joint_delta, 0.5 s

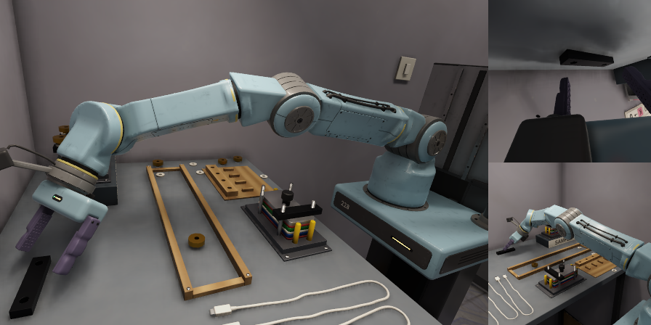R joints -3 76 -22 33 48 59 95, 882 47 43, 52 43 -74, -63 78 0, 72. Torso joints 516. Camera 769 461 318, -42 -84 -34, -91 41 11

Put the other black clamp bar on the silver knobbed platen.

R502530497461498497516500
